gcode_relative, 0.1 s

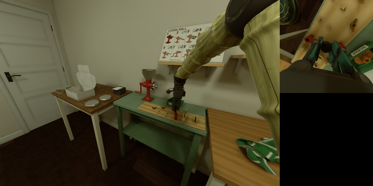R 796 -215 931, 0 1 -100, 99 -13 0, 29. Camera 143 7 1284, 93 7 -36, 8 -100 0

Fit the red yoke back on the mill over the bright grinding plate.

G91 G1 X0.1 Y-0.1 Z2.0 A0.0 B0.0 C0.0 S0.0
